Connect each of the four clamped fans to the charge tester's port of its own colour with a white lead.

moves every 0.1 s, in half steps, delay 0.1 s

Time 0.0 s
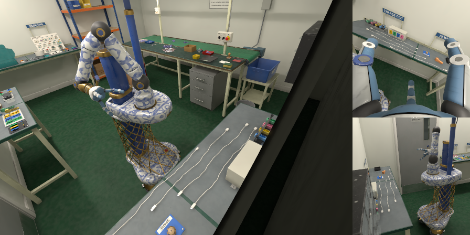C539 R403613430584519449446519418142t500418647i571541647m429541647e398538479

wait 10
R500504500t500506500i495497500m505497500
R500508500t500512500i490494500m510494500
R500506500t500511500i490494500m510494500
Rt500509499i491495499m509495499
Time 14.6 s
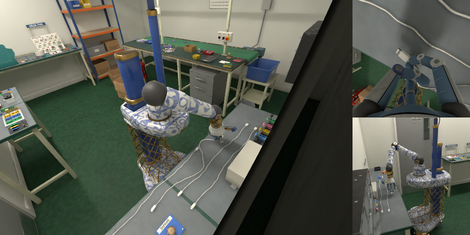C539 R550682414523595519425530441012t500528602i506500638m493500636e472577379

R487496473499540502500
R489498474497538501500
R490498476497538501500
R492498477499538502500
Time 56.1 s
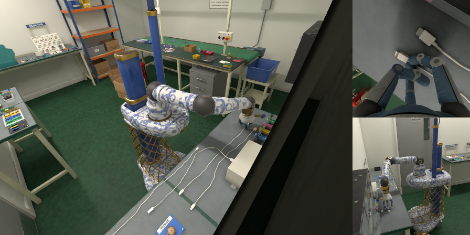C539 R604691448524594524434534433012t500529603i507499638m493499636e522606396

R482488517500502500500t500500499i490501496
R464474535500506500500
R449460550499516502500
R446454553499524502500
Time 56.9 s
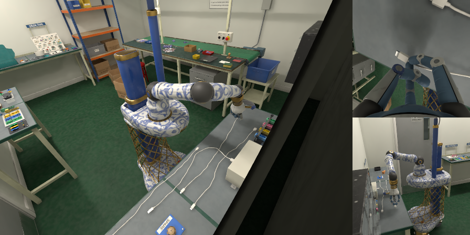C539 R594680460528594518422533447012t500529602i507499638m493499637e520589399

R542516435499538502500e505516498
R518516425497538501500
R485510427499538502500
R460506434499540502500
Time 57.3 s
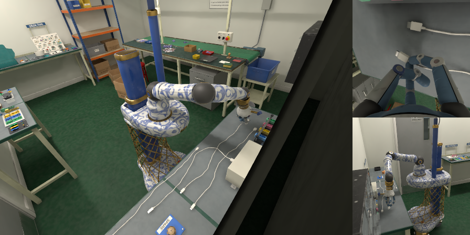C539 R601683446530595509409531472012t500528602i507499638m493499637e519591398

R445502440497540501500
R440500445497540501500
R438500446498540504500e459466483
R437500448500540504500e459470483
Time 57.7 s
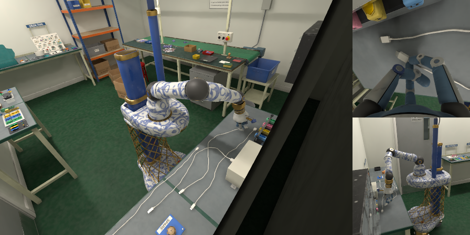C539 R590684433531595500405531499012t500529602i507499638m493499637e510582394

R437498448500540504500e459470485
R440496445498540504500
R443494438498540504500
R446494432499538502500
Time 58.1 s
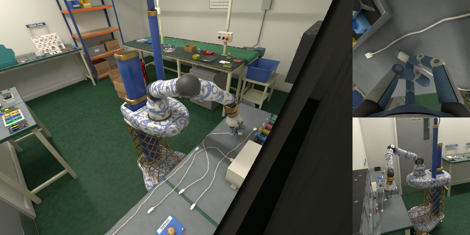C539 R578683423528596492407529524012t500529602i507499638m493499637e503577392

R447492424501540503500e450478484
R449492418500540504500e449484483
R451492419500536504500e451486486
R456492423499530502500
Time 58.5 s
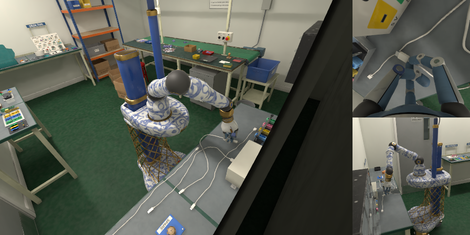C539 R566682407523596485418528550012t500529602i507499638m493499637e493572389

R464492435499524502500
R473494450499516502500
R485498472500508500500
hold
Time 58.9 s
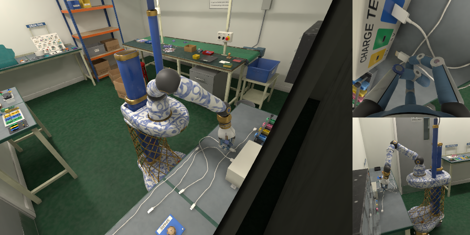C539 R558680393519596482428527564012t500529602i507499638m493499637e485569387

R500500500
R502498501499500502500
R500498500
hold
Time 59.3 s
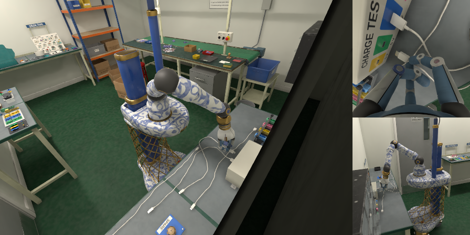C539 R558680391519596481428527565012t500528602i507499638m493499637e484569387

R500500500
R504498495496506494500
R508496490493512491500
R511496489491514490500
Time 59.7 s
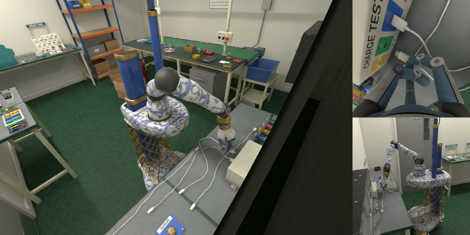C539 R558680391521596479431529566012t500529602i507499638m493499637e484568387

R511496489491514490500
R511496489494510493500
R508498492e502506496
R504500495
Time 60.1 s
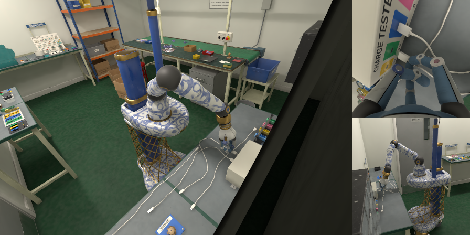C539 R561679388524593473439536570012t500528602i507499638m493499637e486567389

hold
hold
hold
R503500497
R506498496
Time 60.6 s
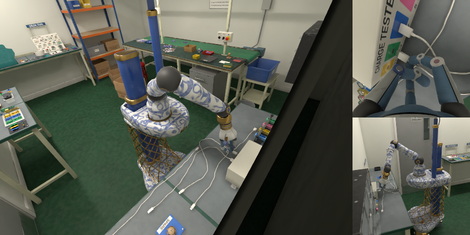C539 R561679388524593473438536570012t500529602i507499638m493499637e486568388

R507498494
R507498494
R507500494
R507498494499500497500
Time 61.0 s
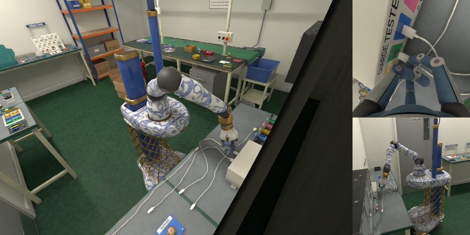C539 R562679387524593473438536570012t500529602i507499638m493500637e487569388

R507498494494500493500
R507498494489500489500
R507498494485500483500
R508498492481500479500
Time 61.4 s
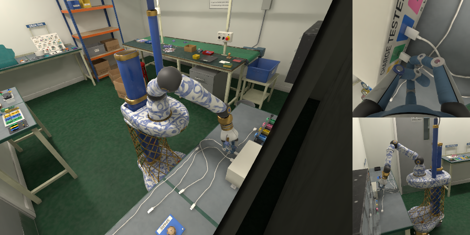C539 R563679386529590468441543568013t500529602i507502639m494502638e487568389

R506498492481500479500i489497494m515493487
R508498492483500482500t500500501i489496494m515492487
R509498493490500487500
Rm514490487
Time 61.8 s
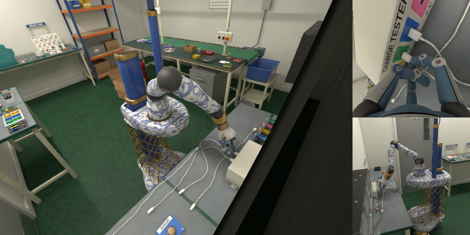C539 R564678385540582458447558562014t500529602i508504639m494505638e487569388

hold
hold
R511498489489500489500
R512498487480500481500
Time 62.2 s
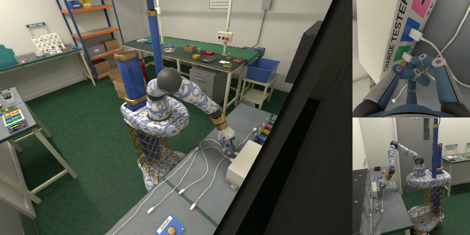C539 R564678385541581458448559562014t500529603i508504639m494505638e487569388

R513498488482500480500
R514496486485500483500
R518496483488500488500
R518496483491500490500
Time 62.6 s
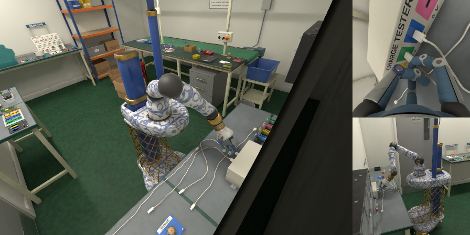C539 R565677385550571450455571555015t500529603i508506639m494506638e487574385

R518496482492500492500
R521496481494500493500
R521498481
hold
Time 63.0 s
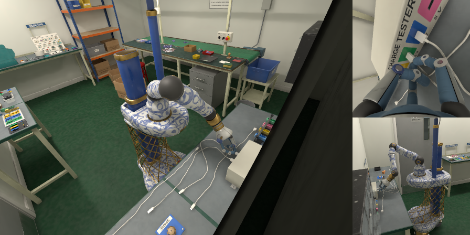C539 R565676385553567447458574552019t500529603i509509640m495509638e488576384

Ri492494497
Rt500500499
R518500482
R510502487
R502506496
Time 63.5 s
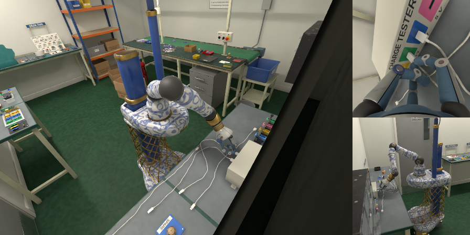C539 R565676385553566447459575552019t500529602i509510639m495510638e488576384

R492508503e499516491
R488508508t500500501
R491504507i493500498m515491487
R495502502i493504498m514493488
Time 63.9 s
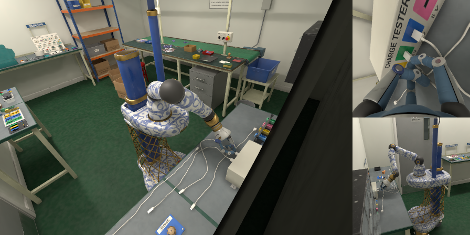C539 R564678386553565446459576551011t500529602i508502639m497500635e488578382

Ri493501497m510493490
hold
Rt500500499
hold
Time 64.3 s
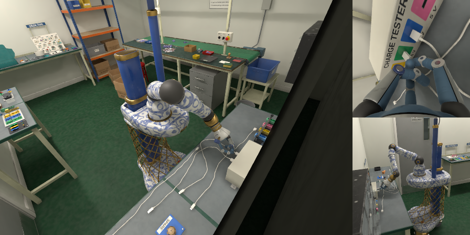C539 R563678386553565446459576551013t500529602i504504638m507493625e488578382

hold
R500500500i498497502m501502505
Ri519509508m492508511
Rt500500501m483512515
Rm482512514
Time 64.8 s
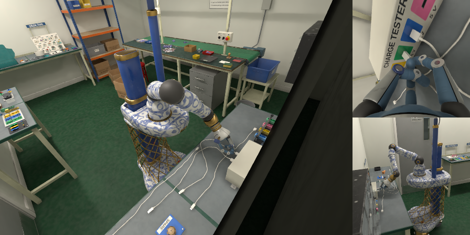C539 R563678386554565446459576551015t500529602i512508643m504497632e488578382

Rm481511511
Rm480511509
Rm478512510
Rt500500499m478511509
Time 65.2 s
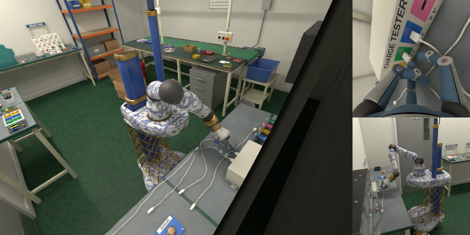C539 R563678385553565446460576551025t500529603i522513646m494504640e487578382

Rm478511509
Rm477511509
hold
Rm477510509
R506500507t500500501
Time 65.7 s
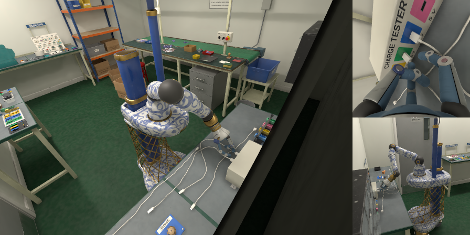C539 R562678385553565446460576551026t500529602i522513646m492505640e487578382

R501484520503500503500
R499464539506498507500m477510508
R513456564511498515500i501500501m479511506
R528458572517496522500m497503500
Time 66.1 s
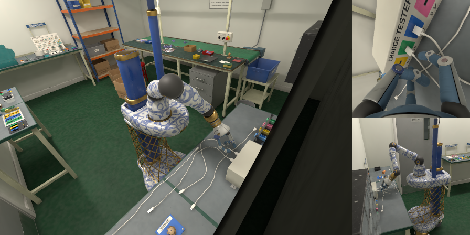C539 R563672393550570449455571554042t500529603i523513646m471514649e489570388

R546468573520490525500m505500499
R550478566520482525500m507498498
R553486561519476523500e524492521
R555490560516472519500m503499499e527508509
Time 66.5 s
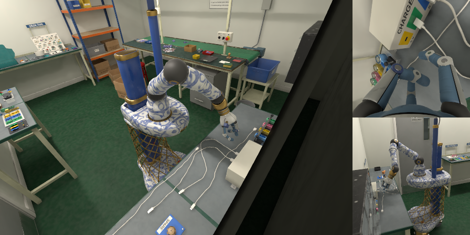C539 R573667407541584464438555556040t500529603i523513647m476514647e494564396

R560494559510468513500
R564498561505464509500
R562502558500462500500
R561506557499464493500
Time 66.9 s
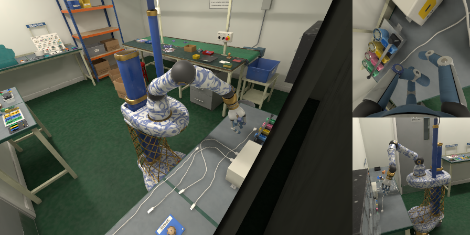C539 R586667420542588478422548540039t500529603i523513647m477514647e502567398

R558510552496466488500e534530501
R559514550495466485500e535536499
R562524545495466481500e536542497
R560532542498468480500e535552495
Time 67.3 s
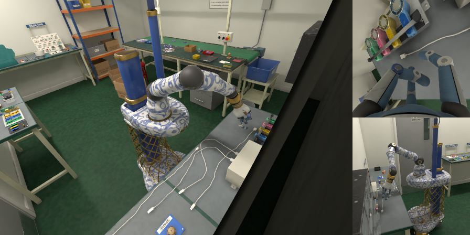C539 R598669430553584486419555522039t500529603i523513647m477514647e508572398

R554544531499470482500e531560489
R549552518499474487500e527564487
R534552506499480491500
R521542496500488494500
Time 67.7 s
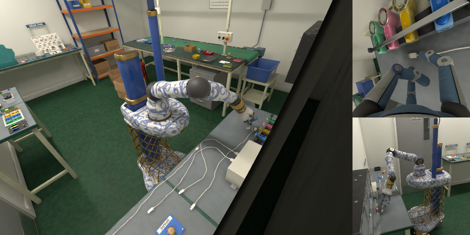C539 R610680437563578497422563503039t500529603i523513647m477514647e516587397

R509524495
R502508496501498498500
R498500499
hold
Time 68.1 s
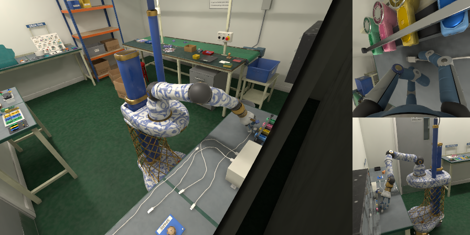C539 R611683436564577499423564501039t500529603i523513647m477514647e517590396

R500500500
R504502502500502500500
R507504505498504499500
R508504508498504499500
R508504508500506500500
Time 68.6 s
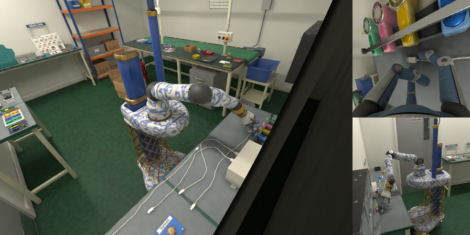C539 R612684437564576498424564502039t500529603i523513647m477514647e518591397

R508504508
R507506505500504500500
R503508503
R500510500
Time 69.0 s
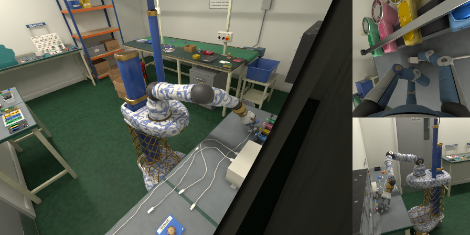C539 R614685438564576496424564505039t500529603i523513647m477514647e520593398

R498510499
R498508499
R500508500i500501500
R500500500i500503500
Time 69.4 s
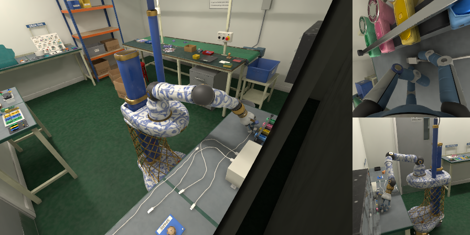C539 R613687438564576496424565505038t500529603i523512647m477512646e520594398

Ri499505500
Ri500506501m500503501
Ri500506501m499502501
Ri501506501
Ri502506501m499501500
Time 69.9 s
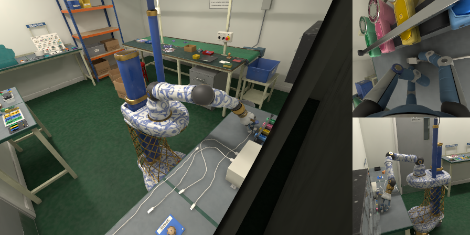C539 R613686438564576496424565505038t500529603i522514646m477514647e520593398

Ri503505502
R500500500
Ri504504502m499500499
Ri505503502m500499500
Ri505502502
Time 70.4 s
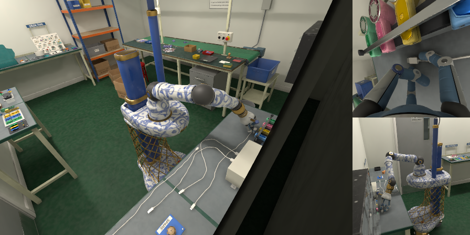C539 R614686438564576496424565505039t500529603i523514647m476514646e520593398

Ri505501501
Ri504501501
R499500502i503501500
R489498511i501501500
R478498521i499501499
R473500528i496501499
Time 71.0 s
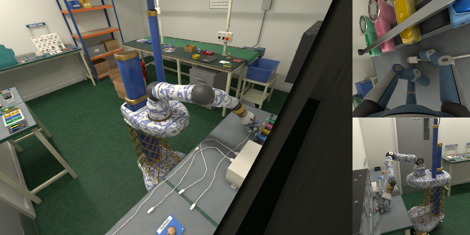C539 R612686439564577496424564505040t500529603i526513647m477513647e520593398

R473500530i497500499
R473500530
R475500524i500499500
R485500515
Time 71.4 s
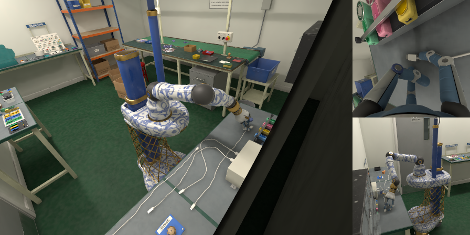C539 R607686445564576496424565505039t500529603i523514646m477513647e520593398

hold
hold
hold
R499494497501496513500t500477520i510506494m490506493
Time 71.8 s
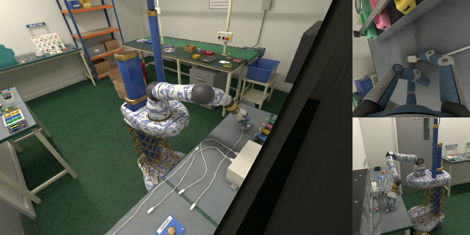C539 R605686447564576496424565505039t500529603i523513646m477513647e521593398

R502490496500490526500t500450530i505503487m495503487
R503486497501480524500i503502487m497502487
R503490497501470518500i496498492m504498492
R500496494500466511500t500488502i492496497m508496497
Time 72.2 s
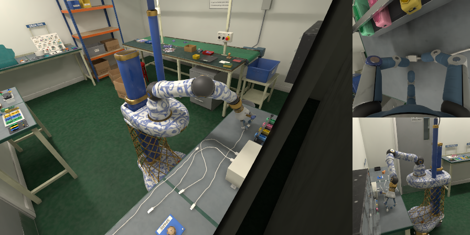C539 R605685446552586504415552494037t500481632i526515633m473515633e520584402

R502500494500464506500i495497500m505497500
R502502494500464504500t500498500i496498500m504497500
R502504496500464506500t500502500i497498500m504498500
R501504498497464507500t500506499i497498498m503498498
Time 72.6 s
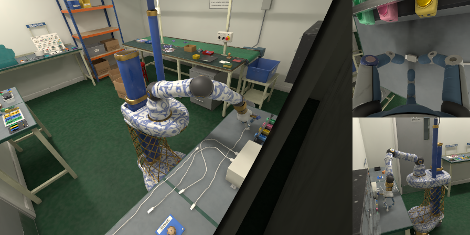C539 R605685445545588515417548472031t500477633i520512632m480512633e519586400

R501504498495464511500t500512494i488493492m512493492
R503504499495464513500t500501499i497498499m503498499
R503504499493466512500t500505496i489494494m511494494
R501506498494466510500t500494503i505503504m495503504
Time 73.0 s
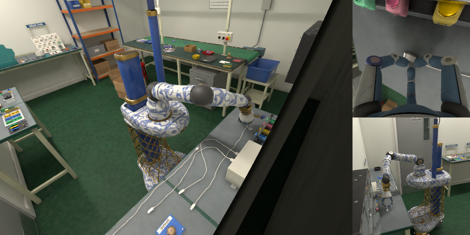C539 R605686445534592521422540452016t500483630i514508629m487508629e519593397

R501506498494466508500
R500504500496478505500i507504505
hold
hold
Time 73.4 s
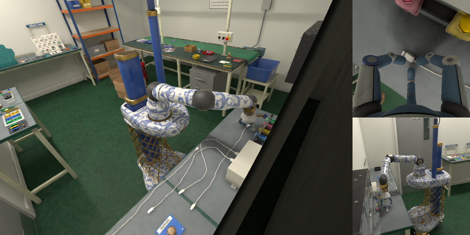C539 R605687445525594523430534437025t500479632i517510632m483510632e521599397

hold
Rt500504504
Rt500513506
Rt500520498
Rt500526484
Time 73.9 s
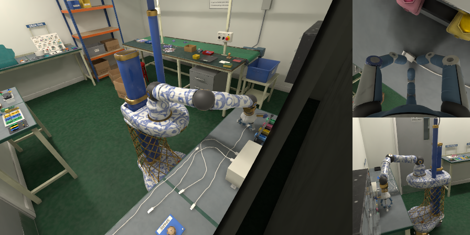C539 R605687445525594523430534437022t500484636i518510633m482510632e521599397

Rt500526481
Rt500523479
Rt500519479
Rt500512485
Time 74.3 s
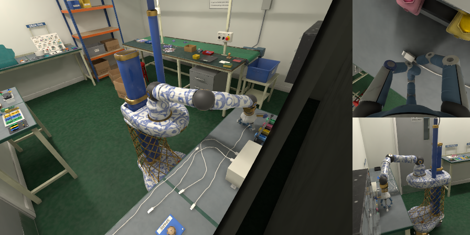C539 R605687445525594523430534437022t500516617i518510633m482510632e521599397

hold
hold
R500502500
R503506499500498500500
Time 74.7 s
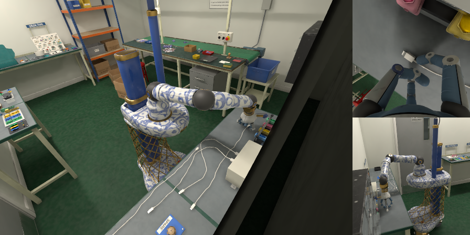C539 R605687445525594523430534437030t500528602i518510633m482510632e521599397

R503510499
R503512499
R500512500
R500512500
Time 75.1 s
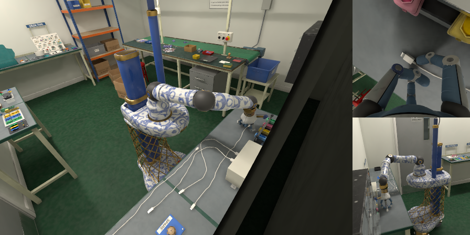C539 R606690445525594523431534436030t500528602i518510633m482510632e522601397

R500510500
R500508500
R498506499
R498508499
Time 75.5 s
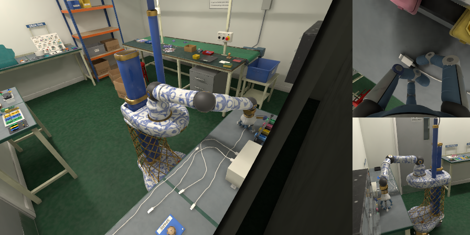C539 R606691445525594523431534436030t500528602i517510632m482510632e522601397

R500498500
hold
hold
hold
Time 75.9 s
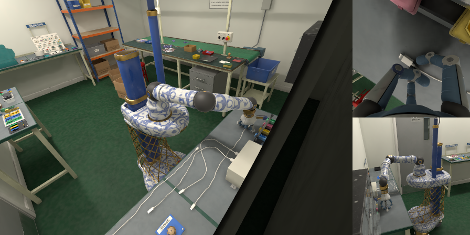C539 R606691445525594523431534436030t500528602i518510632m482510632e522601397

hold
hold
Rt500500499
hold
Rt500500501
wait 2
Ri490495502m510495502
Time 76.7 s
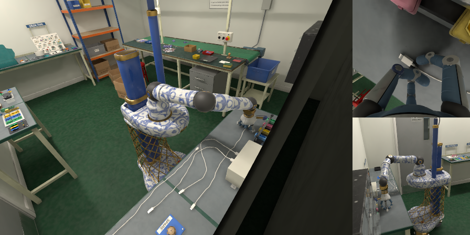C539 R606691445525594523431534436030t500528603i518510632m482510632e522601397

hold
Ri490494501m511494500
Ri489494499m512492496
Ri488493497m513492494
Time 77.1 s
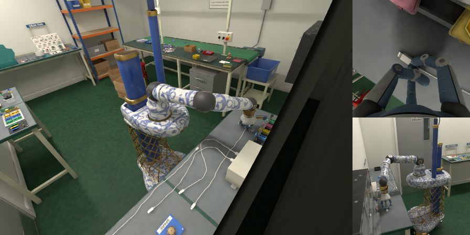C539 R606691445525594523431534436014t500528603i508503635m493504634e522601397

Rt500500499i487494495m514493493
Rm515495491
Rt500500499m515497490
Ri487499493
